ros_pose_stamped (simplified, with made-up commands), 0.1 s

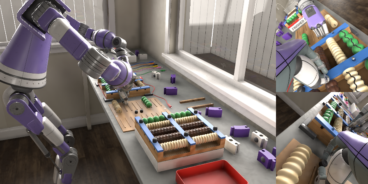R 382 -138 -4, 15 3 -99, 1 100 4, 7, tips 17 31 106, 19 62 107, 7 45 63, -10 43 55. L 431 55 55, 1 -1 -100, -1 100 -1, 2, tips 17 -36 124, 21 -54 125, 4 -52 124, -12 -50 122. Base. Camera 35 -1387 611, 30 87 -39, 95 -32 -1
right_pose: {position: {x: 0.3824, y: -0.1380, z: -0.0040}, orientation: {x: 0.008, y: 0.997, z: 0.017, w: 0.075}}
right_gripper: {position: 0.0071}
right_thumb: {thumb_x: 0.0169, thumb_y: 0.0312, thumb_z: 0.1058}
right_index: {index_x: 0.0190, index_y: 0.0617, index_z: 0.1070}
right_middle: {middle_x: 0.0065, middle_y: 0.0450, middle_z: 0.0629}
right_ring: {ring_x: -0.0100, ring_y: 0.0432, ring_z: 0.0553}
left_pose: {position: {x: 0.4307, y: 0.0551, z: 0.0554}, orientation: {x: -0.004, y: 1.000, z: -0.004, w: 0.004}}
left_gripper: {position: 0.0016}
left_thumb: {thumb_x: 0.0169, thumb_y: -0.0364, thumb_z: 0.1242}
left_index: {index_x: 0.0208, index_y: -0.0538, index_z: 0.1247}
left_middle: {middle_x: 0.0042, middle_y: -0.0521, middle_z: 0.1235}
left_ring: {ring_x: -0.0122, ring_y: -0.0503, ring_z: 0.1216}
base: {forward: 0.0000, left: 0.0000, turn_left: 0.000}

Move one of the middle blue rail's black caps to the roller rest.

right_pose: {position: {x: 0.3837, y: -0.1373, z: -0.0040}, orientation: {x: 0.008, y: 0.997, z: 0.017, w: 0.075}}
right_gripper: {position: 0.0168}
right_thumb: {thumb_x: 0.0169, thumb_y: 0.0232, thumb_z: 0.1068}
right_index: {index_x: 0.0180, index_y: 0.0697, index_z: 0.1081}
right_middle: {middle_x: 0.0065, middle_y: 0.0440, middle_z: 0.0679}
right_ring: {ring_x: -0.0100, ring_y: 0.0422, ring_z: 0.0603}
left_pose: {position: {x: 0.4274, y: 0.0580, z: 0.0383}, orientation: {x: 0.003, y: 1.000, z: 0.002, w: 0.000}}
left_gripper: {position: 0.0000}
left_thumb: {thumb_x: 0.0159, thumb_y: -0.0434, thumb_z: 0.1222}
left_index: {index_x: 0.0209, index_y: -0.0510, index_z: 0.1237}
left_middle: {middle_x: 0.0041, middle_y: -0.0534, middle_z: 0.1243}
left_ring: {ring_x: -0.0122, ring_y: -0.0502, ring_z: 0.1216}
base: {forward: -0.0001, left: 0.0001, turn_left: 0.000}
